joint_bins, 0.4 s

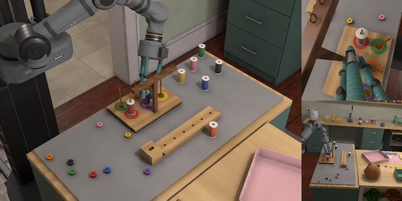R joints 2 -73 57 76 -56 89 90, 460 275 89, 33 -51 -79, -55 -78 28, 33. Torso joints 811. Camera 1376 -485 1136, -56 48 -67, 66 75 -2

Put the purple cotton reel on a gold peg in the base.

128 127 128 129 128 128 129 86 128
